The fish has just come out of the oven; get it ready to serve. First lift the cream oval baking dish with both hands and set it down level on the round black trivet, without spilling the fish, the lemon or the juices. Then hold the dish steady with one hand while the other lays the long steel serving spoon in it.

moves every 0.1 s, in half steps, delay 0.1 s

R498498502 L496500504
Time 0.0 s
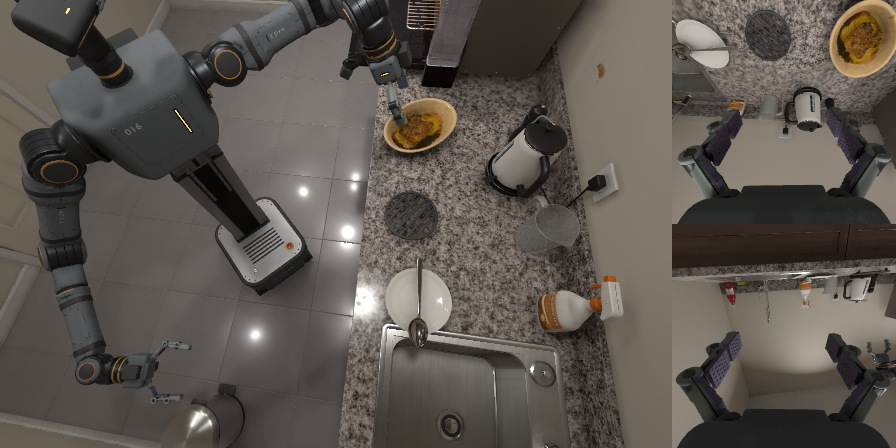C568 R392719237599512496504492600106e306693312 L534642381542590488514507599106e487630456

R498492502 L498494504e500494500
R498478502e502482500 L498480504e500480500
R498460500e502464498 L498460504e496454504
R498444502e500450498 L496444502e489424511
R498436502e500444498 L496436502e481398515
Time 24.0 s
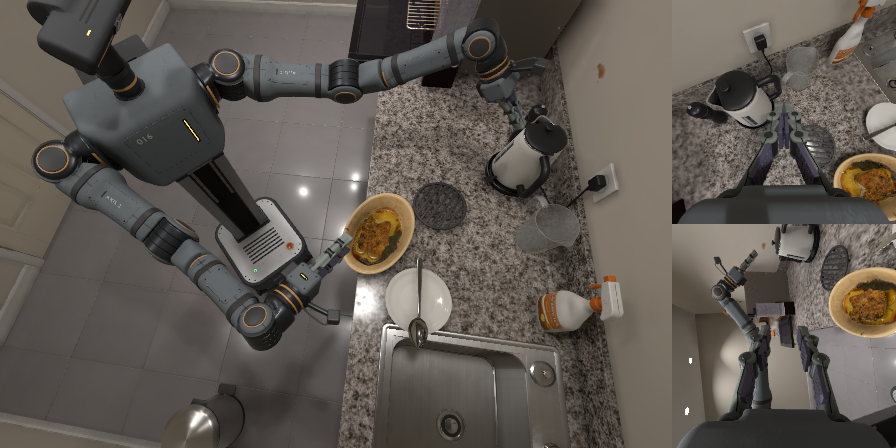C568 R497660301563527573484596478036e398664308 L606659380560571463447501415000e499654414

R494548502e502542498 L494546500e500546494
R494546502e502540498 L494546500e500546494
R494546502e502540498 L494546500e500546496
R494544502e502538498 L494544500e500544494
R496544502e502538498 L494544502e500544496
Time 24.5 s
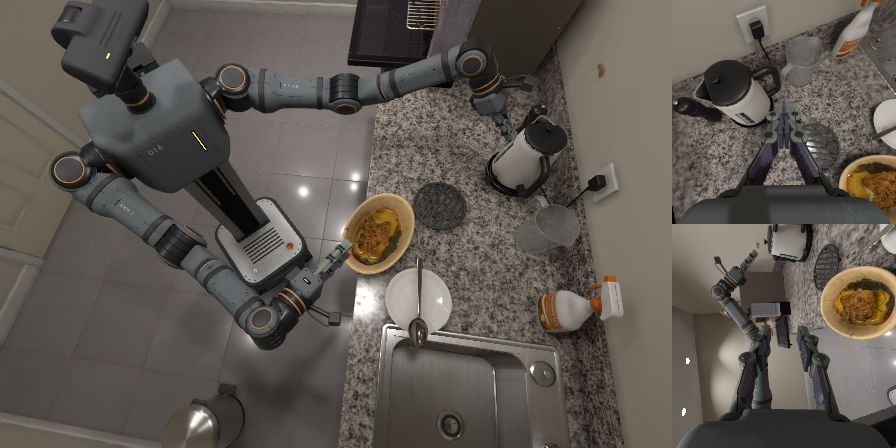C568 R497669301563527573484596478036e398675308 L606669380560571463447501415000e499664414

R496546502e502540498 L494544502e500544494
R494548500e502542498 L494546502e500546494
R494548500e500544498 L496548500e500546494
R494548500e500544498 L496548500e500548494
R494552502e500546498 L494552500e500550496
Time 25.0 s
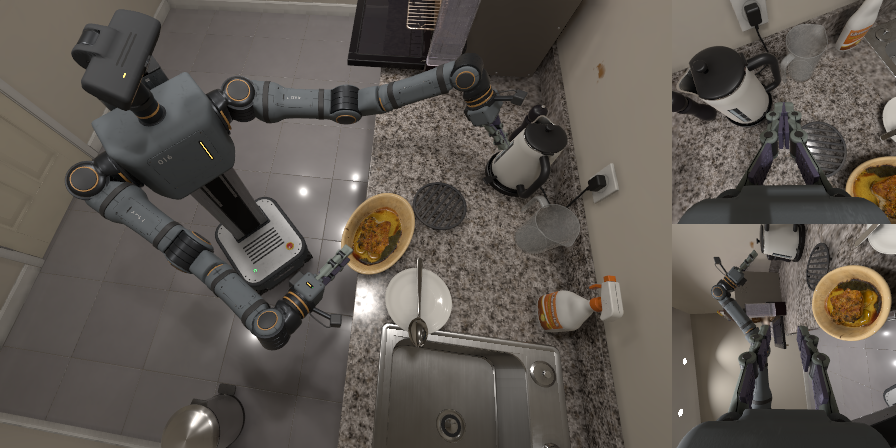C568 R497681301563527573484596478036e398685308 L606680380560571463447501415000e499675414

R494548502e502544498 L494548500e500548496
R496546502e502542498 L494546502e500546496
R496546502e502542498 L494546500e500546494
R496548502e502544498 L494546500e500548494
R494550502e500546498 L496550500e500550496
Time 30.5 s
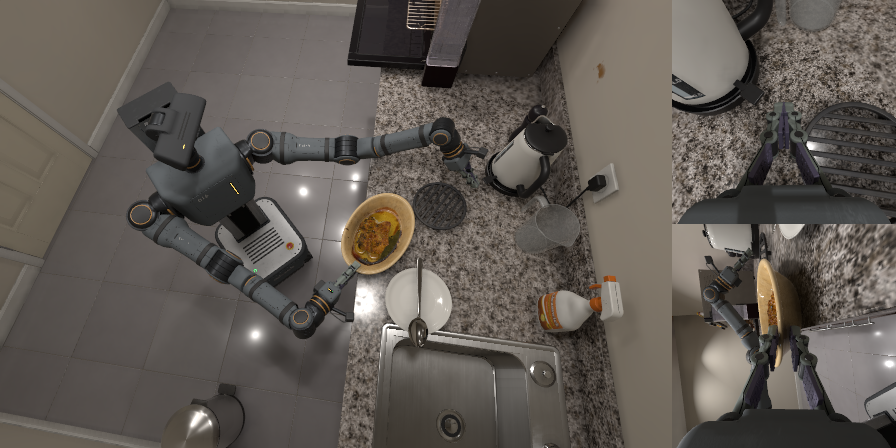C568 R503736308562529573482596477015e401735311 L606733380560571462447500415000e499728413

R467496456504504498500 L486540493
R463496452504504498500 L475532489
R463494452504506498500 L465520484
R463494452 L453508479
R463494450504506498500 L444500473
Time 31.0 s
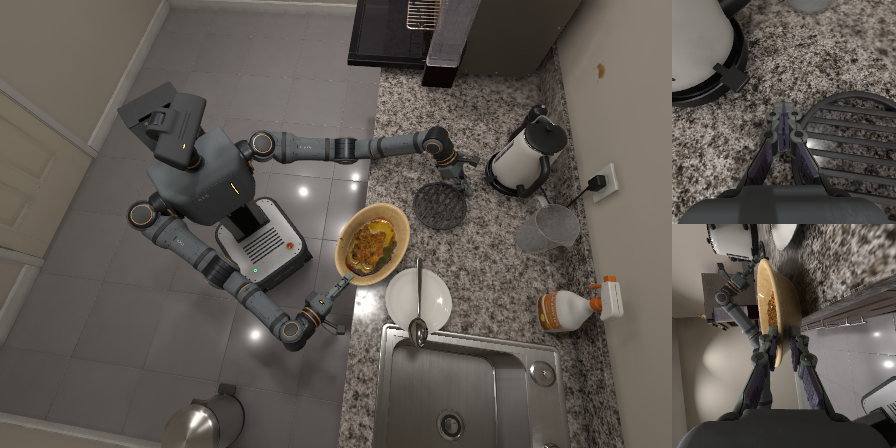C568 R497736299564529571482596478015e398737307 L602741377560571462447500415000e498737419

R463494450 L438498470
R463494450502506498500 L434498466
R465494452 L434498466
R467496454502506498500 L432498466
R471496460 L434498468
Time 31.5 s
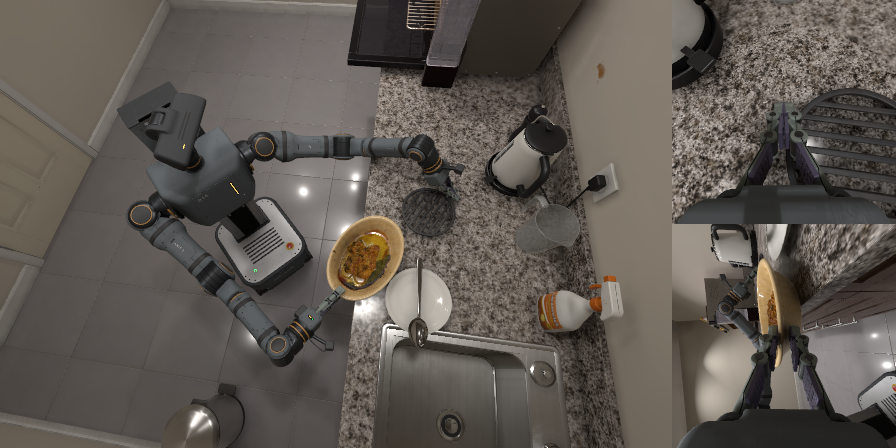C568 R490736288566529570481596478015e394738303 L590741371560570463447500415000e496743427

R474496468 L434498468
L444498473
R489496491 L455498479
L471498488
R494496500504502498500
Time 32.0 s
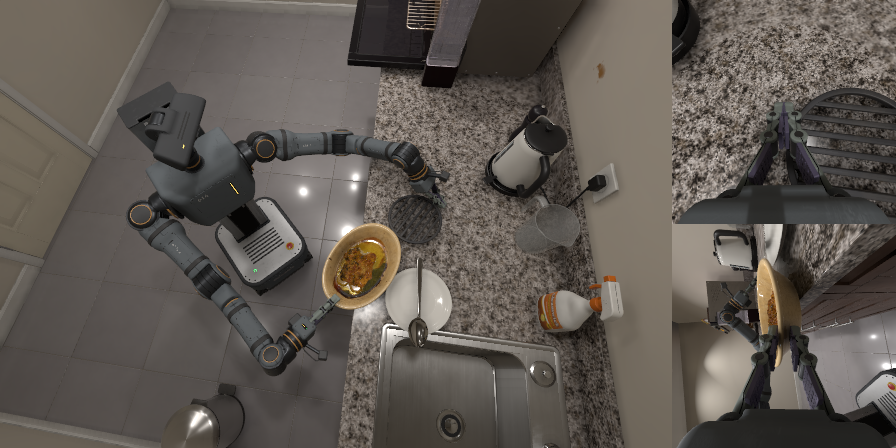C568 R487736283567529569481596478015e392737300 L578741365560571462447500415000e494744433

hold
hold
hold
hold
hold
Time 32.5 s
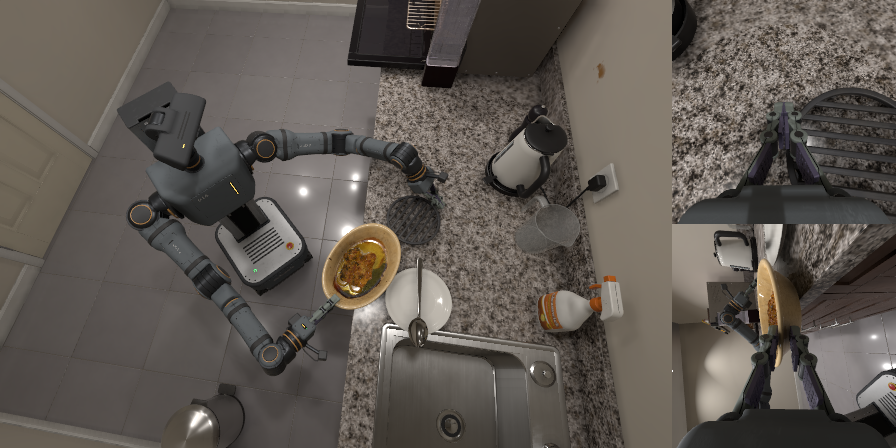C568 R487736283567529568481596479015e392737300 L578741365560571462447500415000e494744433

hold
hold
hold
hold
hold
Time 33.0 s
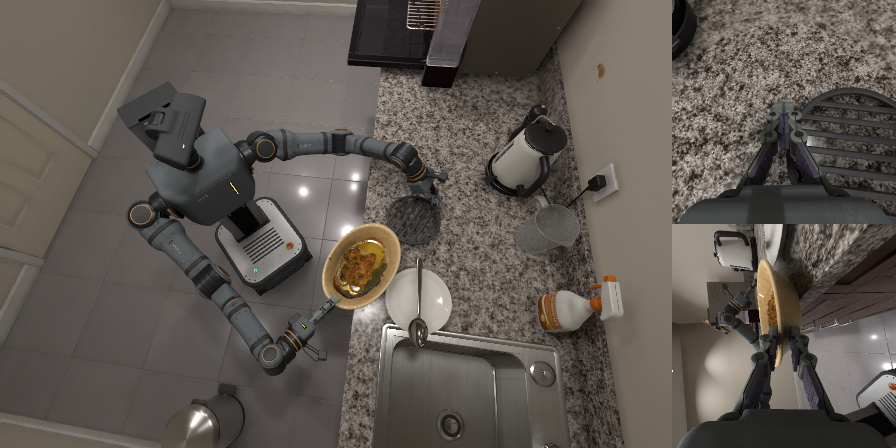C568 R487736283567529568481596479015e392737300 L578741365560571462447500415000e494744433

hold
R489496489 L486498495
R485496479 L475498489
R476496467502504498500 L465498484
R472496462 L463498482
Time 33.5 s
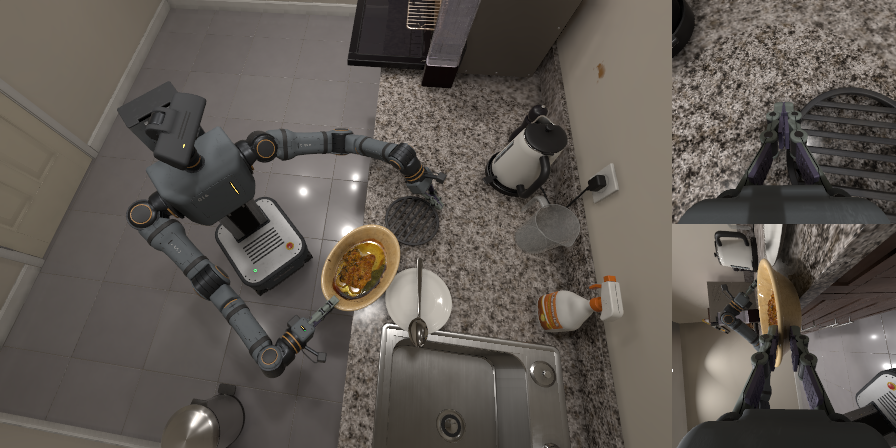C568 R487736282567529569481596479015e391736299 L576741364560571462447500415000e494744434

R469496460502506498500 L465498482
R472496462 L469498486
R474496468504504498500 L473498488
R478496473504504498500 L477498491
L484498495
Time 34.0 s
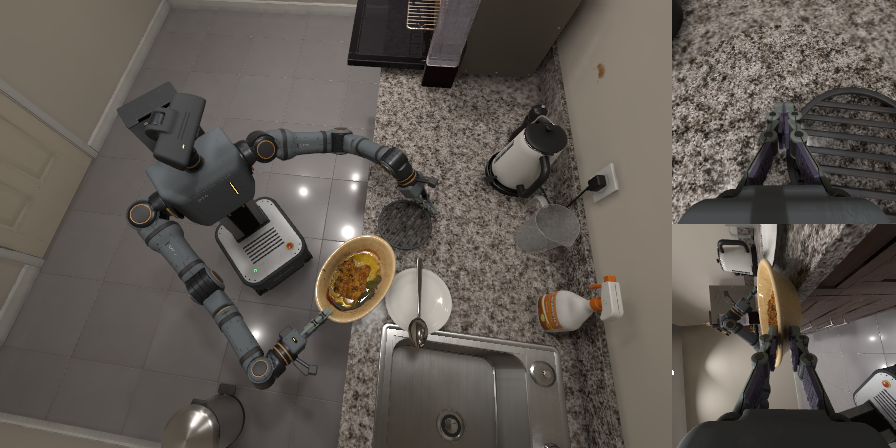C568 R481736273569529567481596479015e388734295 L569741360560571462447500415000e493745435

R490494493
hold
hold
hold
hold
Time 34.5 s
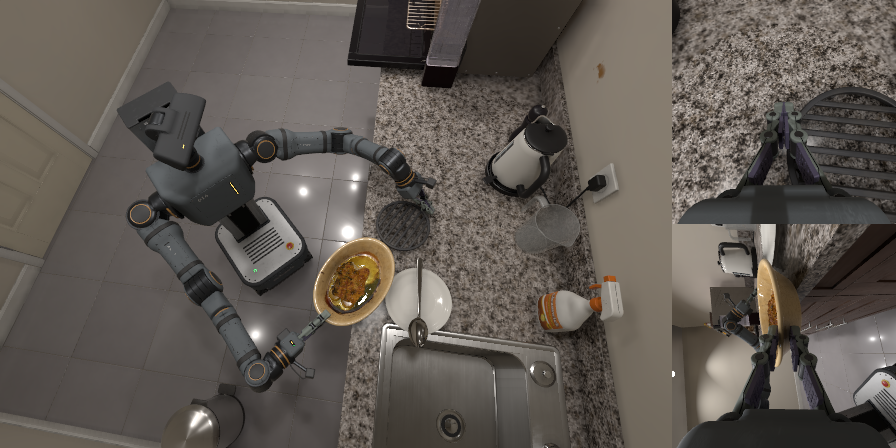C568 R480736272569529566480596479015e387734294 L568741360560571462447500415000e493745435

hold
hold
hold
hold
hold
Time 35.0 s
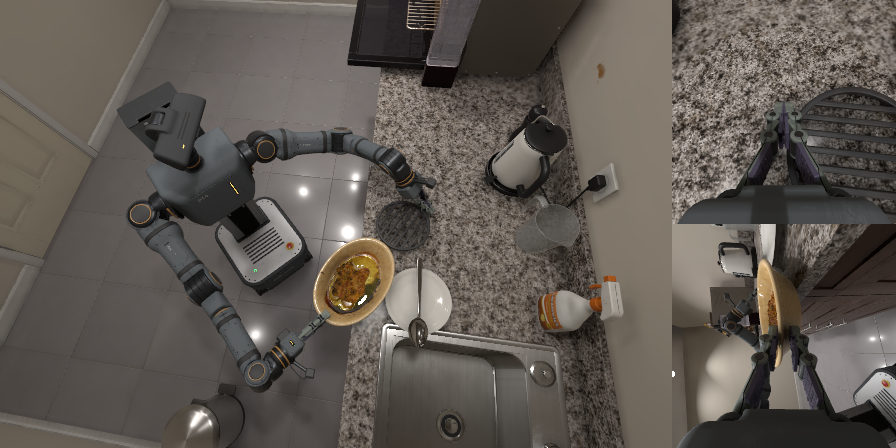C568 R480736272569529566480596479015e387734294 L568741360560571462447500415000e493745435

hold
hold
hold
hold
hold
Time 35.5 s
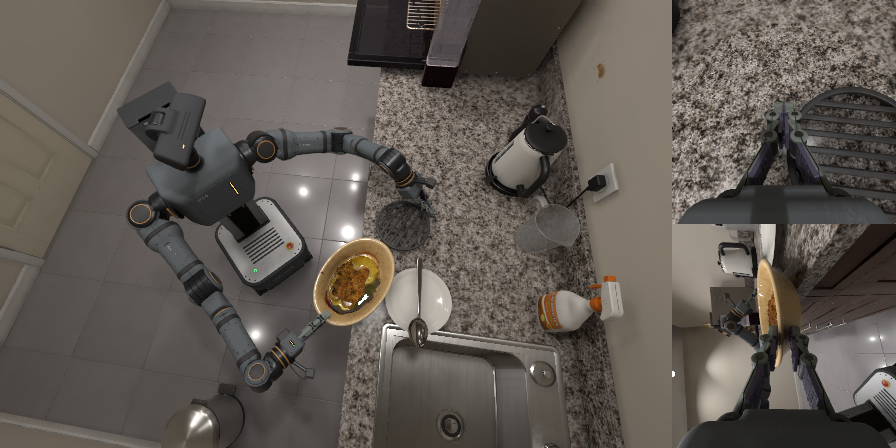C568 R480736272569529566480596479015e387734294 L568741360560571462447500415000e493745436

hold
L500480504
L502462504498500500500
L490442499490502505500
L469436488483506511500
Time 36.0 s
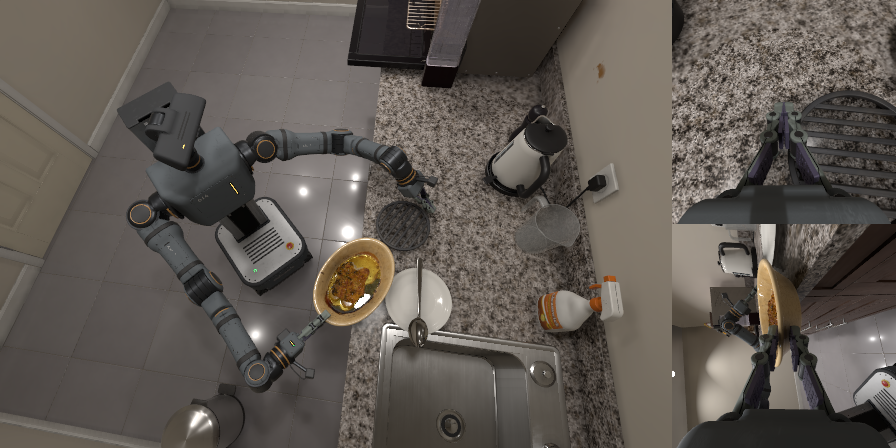C568 R480736272569529566480596479015e387734294 L569738360559571462447499415000e493745434

L446442475477510519500
L430454466474512526500
L421468461472514530500
L419478459472514534528
L421486457474514536500
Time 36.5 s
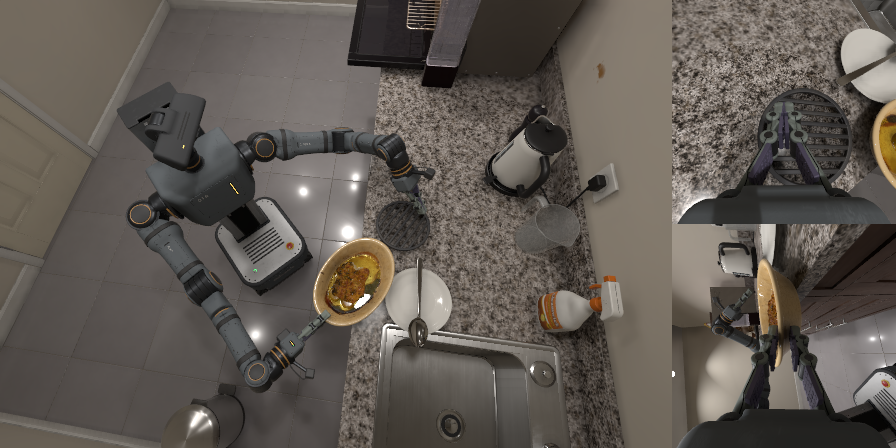C568 R480736272569529566480596479015e387734294 L557728354544571446443476422000e495741433

L421492457474516536500
L423496455476516538500
L425500457476516538500
L427502456478516539500
L427506456478516539500
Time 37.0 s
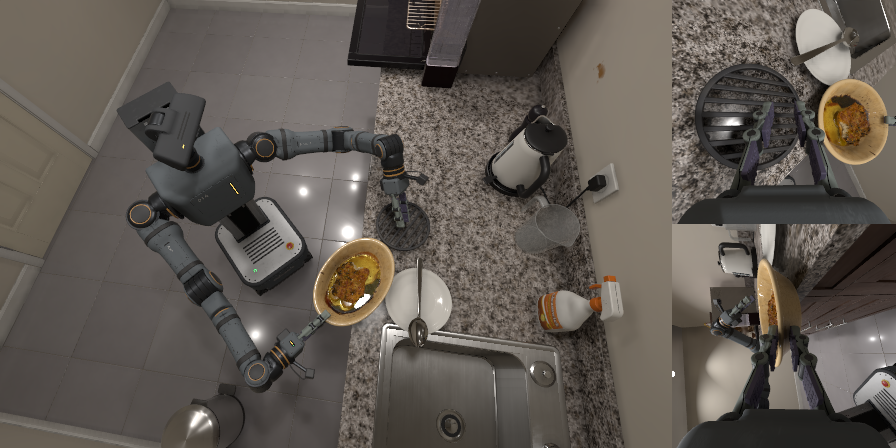C568 R480736272569529566480596479015e387734294 L543727346522570432445451433028e495741434

L429512456480514537500
L433516460482514535500
L446518465484512529500
L458514475487508523500
L473510486
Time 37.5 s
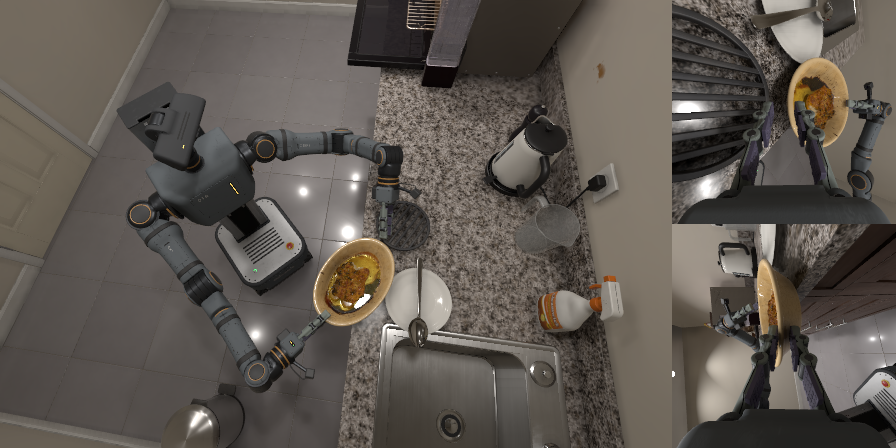C568 R480736272569529566480596479015e387734294 L529730336495561421455428447028e494744434

L484504495496502506500
L492500500
hold
hold
hold
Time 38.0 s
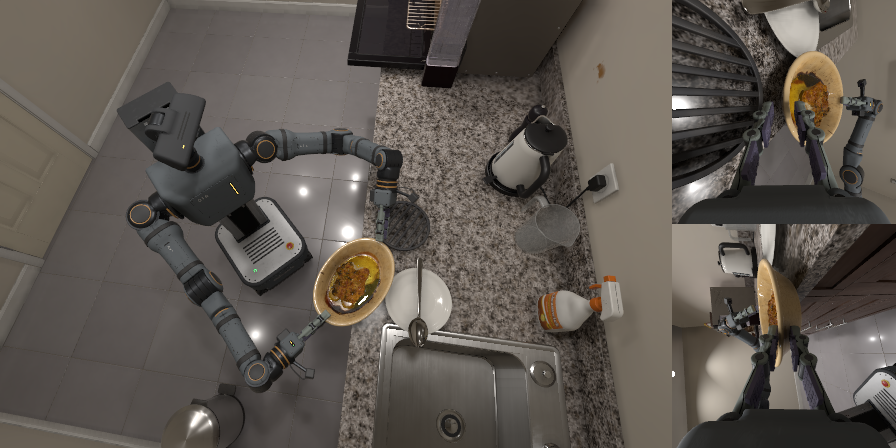C568 R480736272569529566480596479015e387734294 L527731335491559420458425449028e493745435

hold
L498496502
hold
hold
hold
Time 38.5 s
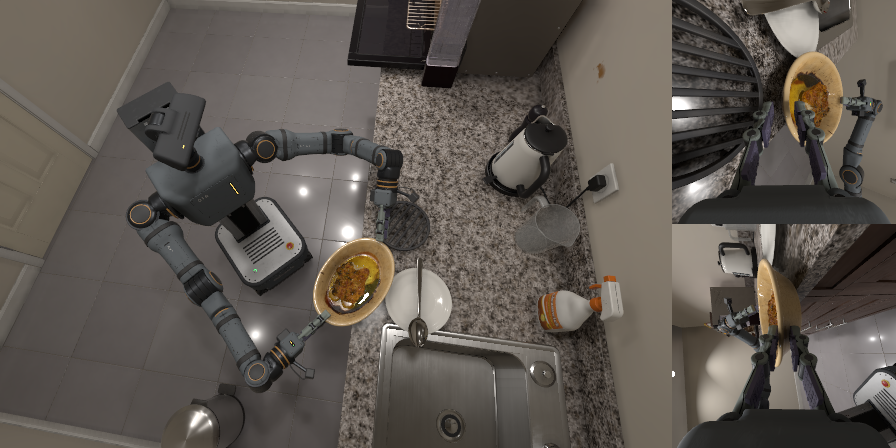C568 R480736272569529566480596479015e387734294 L527731335491559420458425449028e493745434

L496504492
L495512482
L494518474
L496520470
L496518472
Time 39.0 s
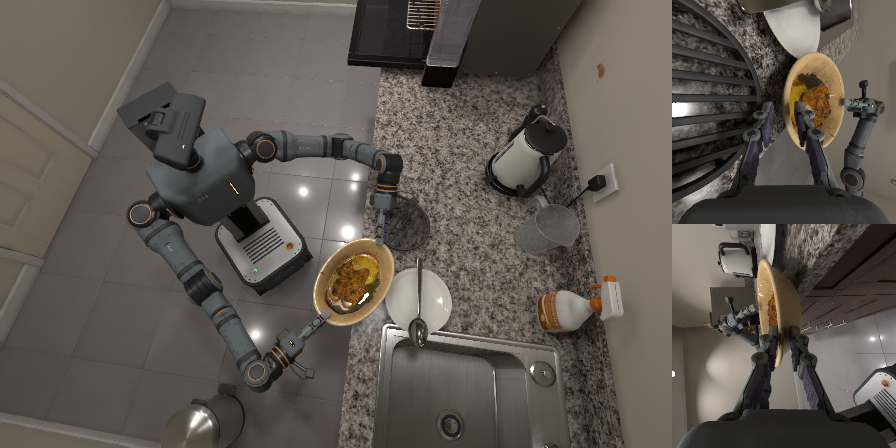C568 R480736272569529566480596479015e387734294 L527734332491559420458425449028e493747431

L495516476
hold
hold
L496498500
L496498500500500500472
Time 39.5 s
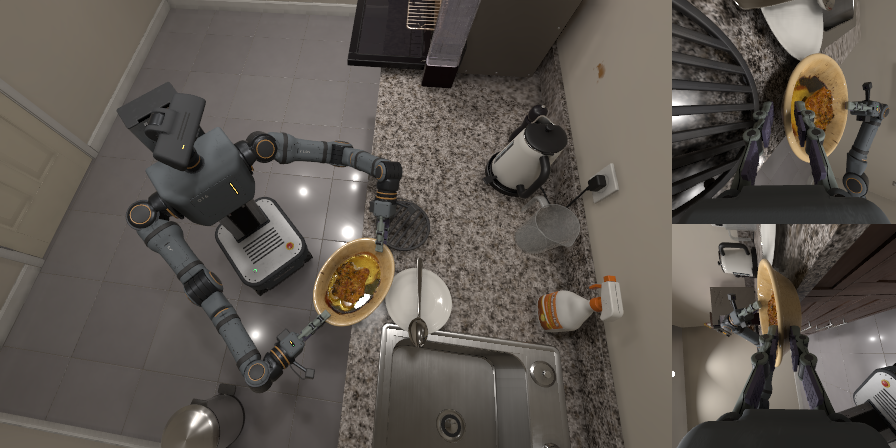C568 R480736271569529566480596479015e387734294 L526737328491559420458425449028e493752426

hold
hold
hold
hold
hold
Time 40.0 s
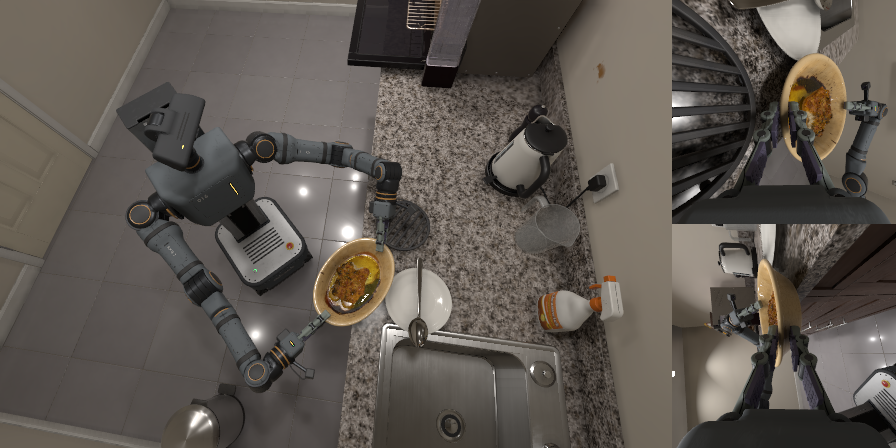C568 R480736271569528566480596479015e387734295 L526736327491559420457425450011e493752425

hold
hold
hold
hold
hold
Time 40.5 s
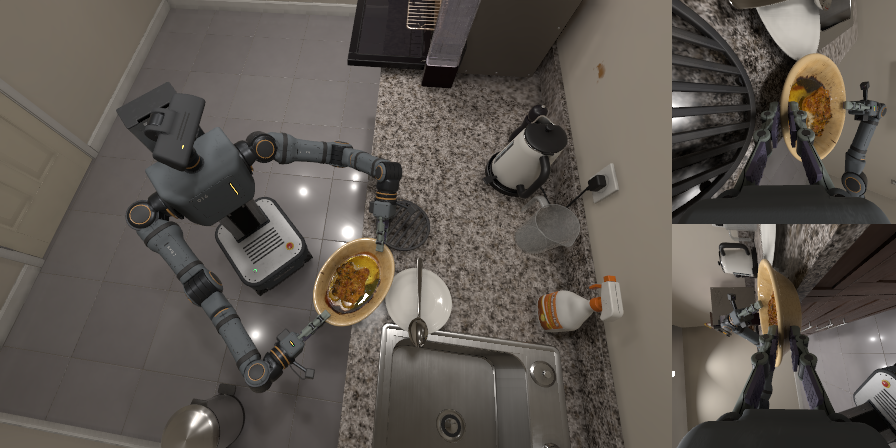C568 R480736271569528566480596479015e387734295 L526736327491558419457424450010e492752425

R494484502 L500490506
R494472502 L500476506
R494454502 L500460506
R494444502 L496446504
R492444502 L492448504
